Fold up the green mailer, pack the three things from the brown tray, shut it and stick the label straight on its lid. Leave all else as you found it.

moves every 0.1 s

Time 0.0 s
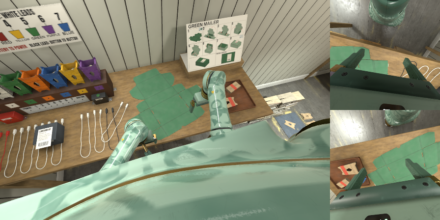C562 R548666340501600500405501470110e549612268 L474684297501600501405501470110e446612232 E483562

hold
Le495500502
Le489499505
Le485499507
hold
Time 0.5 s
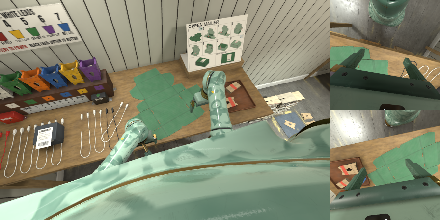C562 R548666340501600500405501470110e549612268 L474684297500600501405501470110e442612234 E483562

hold
hold
hold
B500497501
B499491504
B498485507
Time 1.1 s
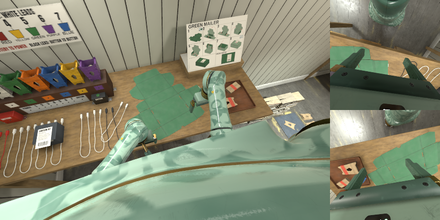C562 R549665340501600500405501470110e550612268 L474684297501600501405501470110e443612234 E483562

L502499500 B497480509
B497475511
B497470513
B496465515
B495462517
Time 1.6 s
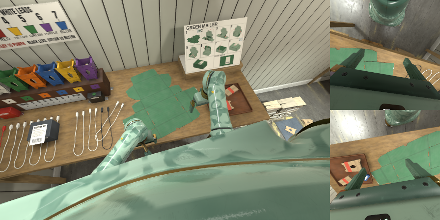C562 R549666340501600500405501470110e550612268 L474684297501600501405501470110e442612234 E483562

B495459519
B495456520
B495454520
B495453520
B495452521
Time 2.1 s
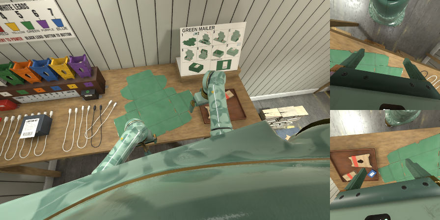C562 R549666340501600500405501470110e549612268 L474684297501600501404501470110e442612234 E483562

B495453521
B495455520
B495457519
B496460517
B496464516
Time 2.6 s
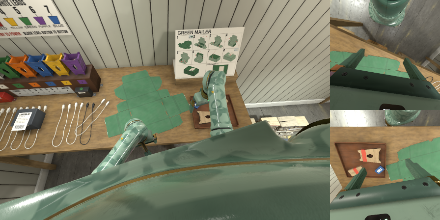C562 R548666340501600500405501470110e549612268 L474684297501600501405501470110e441612234 E483562

B496468514
B497472512
R499499499 B498477510
B498483508
B498489505
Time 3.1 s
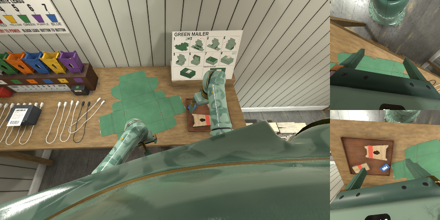C562 R548666340501600500405500470110e548612268 L473684297501600501405501470110e441612234 E483562

hold
hold
hold
hold
hold
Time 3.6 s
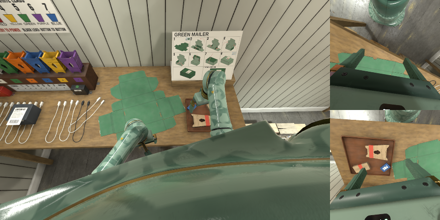C562 R549666340501600500405501470110e549612268 L474684297501600501404501470110e442612234 E483562

hold
hold
hold
E505496
E525481
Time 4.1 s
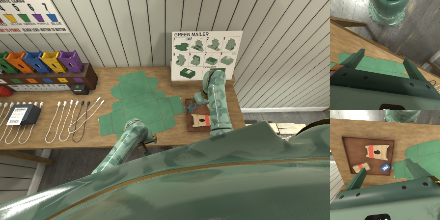C562 R549666340501600500404501471110e549612268 L474684297501600501404501471110e442612234 E483562

E550462
E568449
E563452
hold
hold
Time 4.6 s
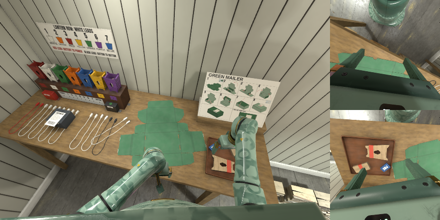C550 R576669320501600500400501497110e556615250 L492688299501600500400501498110e444615247 E499550

hold
hold
hold
hold
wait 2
R502499501501499499500
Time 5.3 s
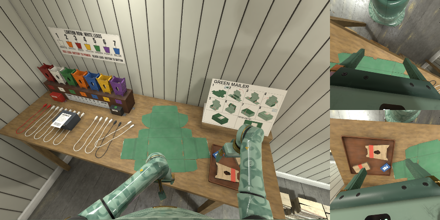C549 R578670318501600500400501500110e557616249 L494688299501600500400501500110e444616248 E500549

R505498505501497496500
R508497509502495493500
R512494514504493489500
R516491518506490486500e505500501
R518488523507487483500e507500502
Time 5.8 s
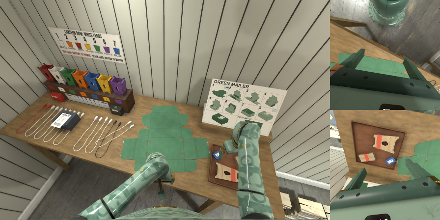C549 R584667325518598508403519487110e558616250 L494688299501600500400501500110e444616248 E500549

R519483529508485480500e507499503
R519477535510483477500e507499504
R517470541512480474500e507499504
R513463547513477472500e508499505
R505456551514475470500e509498506
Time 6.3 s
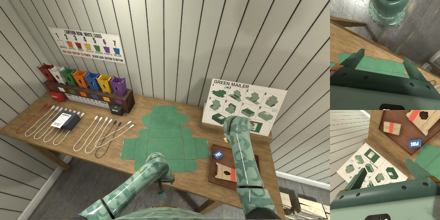C549 R592652346551577538431563464110e562615253 L494688299501600500400501500110e444616248 E500549

R495449554515472468500
R481443555517469466500
R466438554518466464500
R450435550517463462500
R436433546517461460500
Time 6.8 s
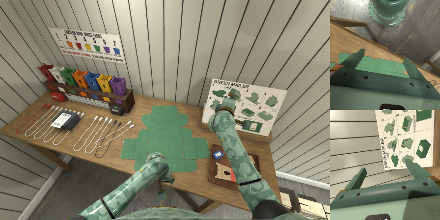C549 R579624371550531581498594466110e568613257 L494688299501600500400501500110e444616248 E500549

R425431541517460457500e516492517
R418430535517460452500e516489523
R415430527518461447500e518484529
R417436516521464444500e521480532
R420446504523467442500e522476533
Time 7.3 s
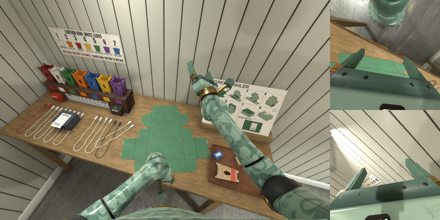C549 R533587388479480596584547528110e576606270 L494688299501600500400501500110e444616248 E500549

R425460493525469441500e522473533
R433474485527469441500e521470531
R443490478528470442500e519469529
R453504475527470445500e517467528
R462512472524469450500e513465527
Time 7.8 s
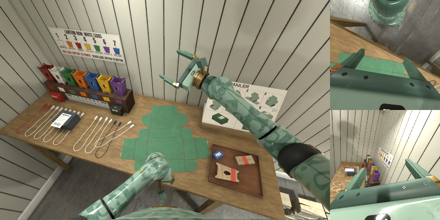C549 R502580379419498559549442565110e586591286 L494688299501600500400501500110e444616248 E500549

R472518472519469455500e508463527
R482520472515469459500e505461526
R495521475512471461500e503460525
R508520478510472463500e502459522
R521519482508475464500
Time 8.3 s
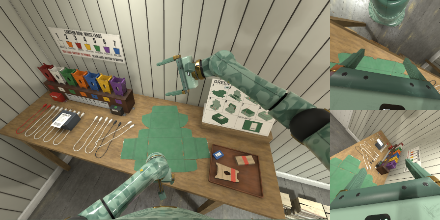C549 R499591366416550519464422551110e589572298 L494688299501600500400501500110e444616248 E500549

R532515487508477465500
R540510492507479466500
R545504496505481468500e500462511
R548499498504483470500e500464509
R549494500503485472500e500467506
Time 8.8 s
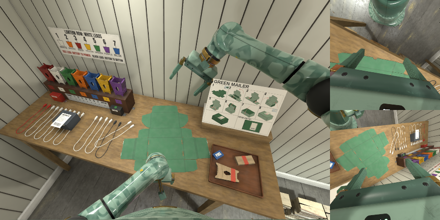C549 R521594363453588503414454522110e590553304 L494688299501600500400501500110e444616248 E500549

R548491502503487474500e499470505
R546488502502489477500e500473503
R543486502501490480500e500476502
R538484502501492482500
R532485502501494485500
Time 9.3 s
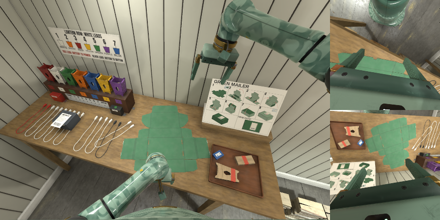C549 R544588365488599500401488504110e591540305 L494688299501600500400501500110e444616248 E500549

R525487502500495488500
R519489501500496491500
R512492501500498494500
R507496500
hold
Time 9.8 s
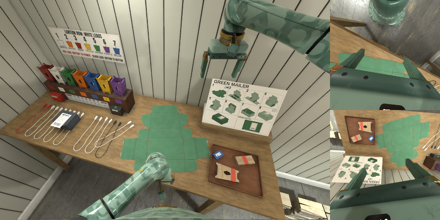C549 R552584365500600500400500500110e591536305 L494688299501600500400501500110e444616248 E500549

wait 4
R499499499
hold
hold
hold
Le493498508
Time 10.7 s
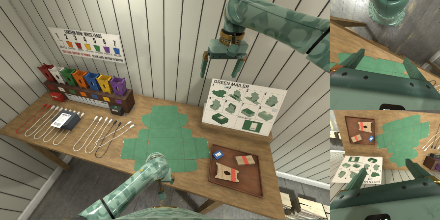C549 R551584365499600500400499500110e591536305 L494688299501600500400501500110e444616248 E500549

Le485496517
L499500501e481494524
R500500500500500499500 Le481493526
R500499500 Le483491526
L500499500e485489527
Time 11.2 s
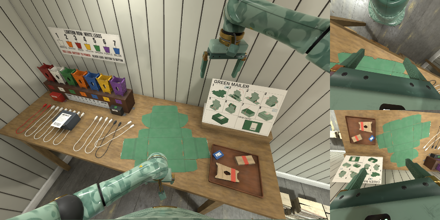C549 R551584365500600500400500500110e591536305 L494688299501600501400501500110e436613259 E500549

R500500499500500500460 L498497501500500500460e487488525
R500501500500500500460 L496492505500500500460e490491517
R500503502500500500460 L494484511499500500460
R500506504500500500460 L489473520499499500460
R500509505500500500460 L484462529500499500460
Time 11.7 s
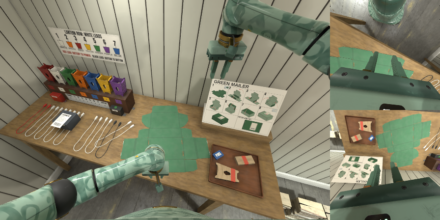C549 R551586367500600500400500500015e590536306 L490680305501600501400501499028e430608268 E500549

R500510507500500500470 L481454535500500500462
R499511507 L480451537
R499511507 L479449538
R500512507 L479449538
R500511507 L479448538
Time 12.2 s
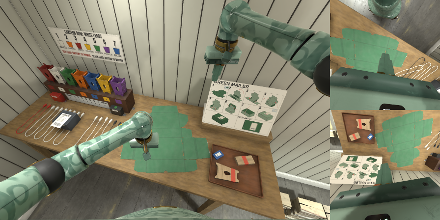C549 R551592371500600499400500500000e586540307 L479654325501600501400501500000e422600279 E500549

R501511507 L479449539e489471529
R500511507 L479449538e488466531
R499511508 L479449538
R500511508 L479449538
R500511507 L479449538
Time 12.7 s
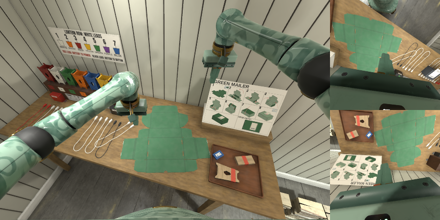C549 R551598375500600499400500500000e581543309 L468627345501600501400501500000e417583293 E500549

R500511507 L479450538500499500500
R500511507 L478454539
R500511507 L476463543
R499511507 L474474546
R500510507 L473486547
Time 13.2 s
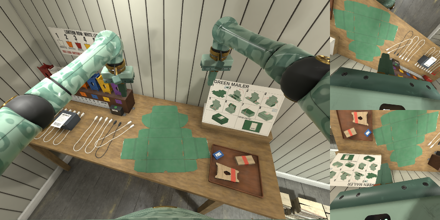C549 R551604379500600499400500500000e574546310 L456608368501600500400501500000e421566304 E500549

R500509506 L476494542e533477515
R500506503 L483499531
R501503501 L490501518501500501500
R501501500 L494500508
hold
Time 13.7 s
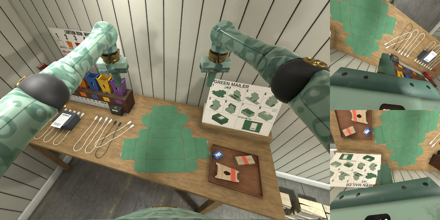C549 R551607380500600500400500500000e569547310 L449607380501600499400501500000e433555309 E500549

hold
hold
hold
R500501499 L501502500
R500505499e500508500 L501505499e502506500
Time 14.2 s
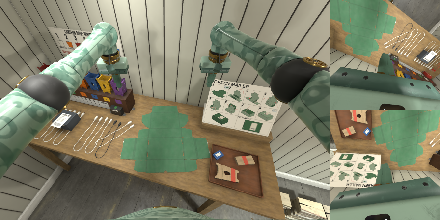C549 R551608380500600500400500500000e569547310 L449608380500600500400500500000e433556309 E500549

R500509499e500513500 L500508499e501512500
R500512500e500517500 L499512499e501516500
R500514500e500518500 L500515500e501517500
R500518500500499500500e500521500 L501518500e501519500
R500521499e500524500 L500521499e501522500
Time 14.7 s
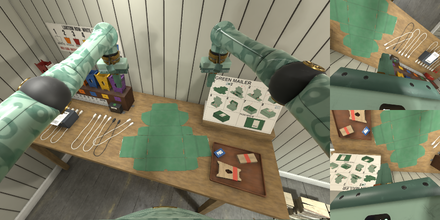C549 R551608380500600500400500499000e569548310 L449608380500600500400500499000e434556309 E500549

R500523499e499524500 L500523499e502522500
R500522499e499522500 L500522499e502521500
R500518500e500520500 L500519499e501519500
R500515500e501518500 L500516500e500518501
R500518499e501521500 L500518500e500520501
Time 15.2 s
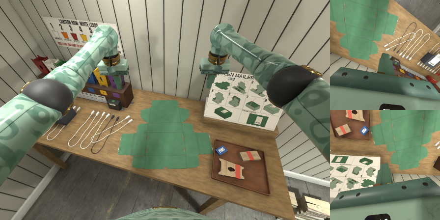C549 R551609380500600500400500499000e569550310 L449609379500600500400500499000e434557308 E500549

R500519499e502522500 L500518499e500521500
R500518499e501520500 L501517499e500520500
R500517500e501518501 L500517500e500519501
R500519499e501521501 L500519499e500522501
R500519499e502522501 L500519499e499522501
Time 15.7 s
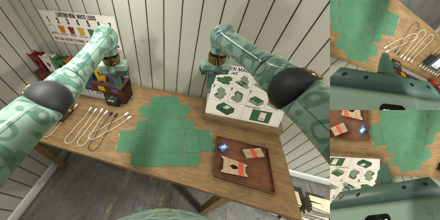C549 R551609379500600500400500499000e569551309 L449609379500600500400500499000e434558308 E500549

R500519500e502521501 L500519500e499521501
R500519500e502522501 L500519500e499522501
R500520499e502524501 L500520499e500524501
R500519499e502522501 L500519499e499522501
R500518499e502520501 L500519499e499521501
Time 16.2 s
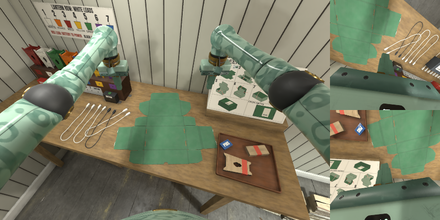C549 R551609378500600500400500499000e571553309 L449609378500600500400500499000e434560307 E500549

R500517499e502519501 L500517499e499520501
R500517499e502519501 L500517499e499520501
R500516500e502519501 L500516500e499519501
R500516500e503519502 L500516499e499520502
R500518500e503520502 L500517499e499521501
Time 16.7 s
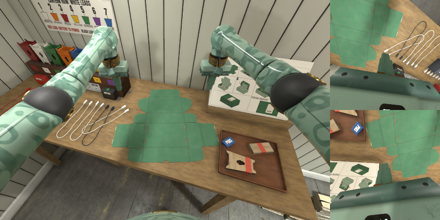C549 R551609377500600500400500499000e572554308 L449609377500600500400500499000e433561306 E500549

R500518499e503520501 L500518499e499521501
R500517499e503520501 L500517500e499520502
R500516499e504520502 L500516500e499520502
R500517499e503521502 L500518499e498522502
R500517500e503520502 L500517499e498522502
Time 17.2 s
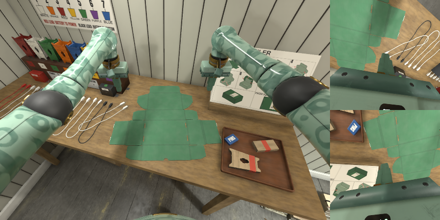C549 R551610376500600500400500499000e574555307 L449610375500600500400500499000e432563305 E500549

R500518500e503521502 L500518499499500500500e499522502
R500519499e504522502 L500519499e499524502
R500520499e504523502 L500520500e498525502
R500521499e504524502 L500521500e497526502
R500520500e504524503 L500520500e497527502
